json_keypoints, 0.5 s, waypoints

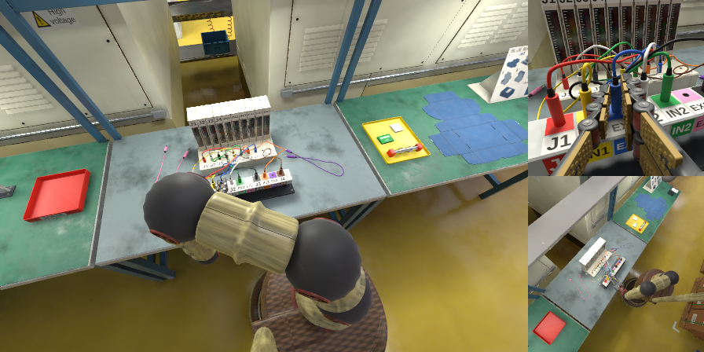R 498 246 146, 95 -28 -16, -28 -96 1, 12. Base. Camera 41 181 923, 50 -12 -86, -23 -97 0
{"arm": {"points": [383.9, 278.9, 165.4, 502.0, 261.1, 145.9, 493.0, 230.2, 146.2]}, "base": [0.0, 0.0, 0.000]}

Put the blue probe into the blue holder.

{"arm": {"points": [384.4, 278.8, 164.8, 504.1, 266.3, 145.1, 491.9, 224.7, 145.5]}, "base": [-0.1, -0.6, 0.000]}
